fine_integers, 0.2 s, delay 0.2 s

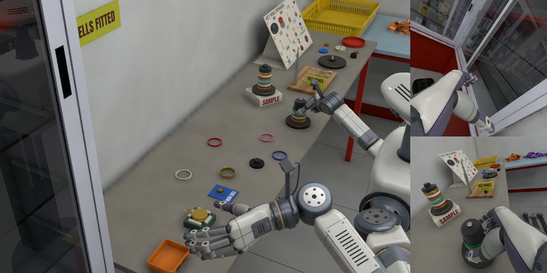R 548 -658 80, 74 -5 -67, -6 -100 1, 48, tips 15 3 125, 15 90 126, 6 44 74, -10 41 64, -21 39 59. L 379 484 432, 95 -1 -32, -1 -100 0, 96, tips 15 12 123, 21 -106 124, 4 -106 125, -13 -107 122, -28 -104 102. Base. Camera 7 1139 1127, 41 -73 -54, -87 -49 -1
54782,-65782,8007,28372,-708,12625,4824,1536,345,12475,1509,8977,12572,602,4360,7385,-954,4113,6450,-2135,3923,5899,37884,48354,43155,25433,-185,18346,9600,1501,1196,12309,2112,-10563,12425,395,-10617,12531,-1257,-10692,12153,-2815,-10438,10222,0,0,0

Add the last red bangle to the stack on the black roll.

49999,-62126,9492,28491,-244,12690,4812,1535,342,12475,1513,8998,12570,604,4367,7363,-953,4013,6552,-2127,3922,5917,37856,48353,43173,25428,-186,18354,9600,1501,1195,12310,2112,-10563,12425,395,-10617,12530,-1257,-10692,12153,-2815,-10438,10222,0,-21,-1
